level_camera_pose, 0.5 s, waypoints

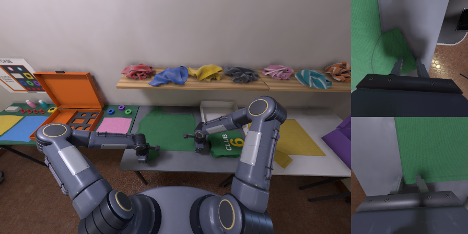R 148 759 386, 0 100 0, 3 0 100, 37. L -187 759 309, 0 100 0, -3 0 -100, 36. Base. Head 0 48. Camera 774, 0 74 67, 100 0 0
R537690347500600500503500600037 L453690327500600500497500400036 B500500500 E500500

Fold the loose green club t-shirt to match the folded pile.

R537691347500600500503500600028 L453690327500600500497500400027 E501500
